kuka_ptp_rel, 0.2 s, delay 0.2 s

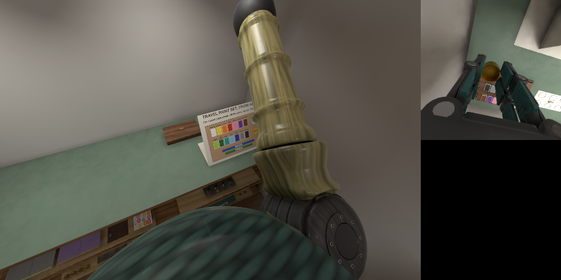R joints 122 21 -49 78 38 -55 121, 647 -804 170, -1 1 -100, 18 98 1, 29. Torso joints 658. Base. Head -33 48. Camera 116 -45 725, 56 -37 -74, -55 -83 0

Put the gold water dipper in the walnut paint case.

PTP_REL {A1 -5.57, A2 1.92, A3 2.03, A4 -8.38, A5 0.37, A6 -2.13, A7 3.26}
GRIP(19.0)
